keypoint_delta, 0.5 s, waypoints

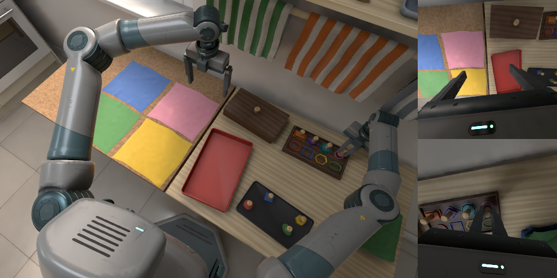R 595 959 398, 0 100 0, 66 0 -76, 21. L -7 683 541, 0 100 0, 90 0 -44, 128. Base. Camera 1779, 0 90 43, 100 1 0

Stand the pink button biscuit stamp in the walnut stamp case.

R500505499502499497496499504 L500500500500500501500501501 B500500500
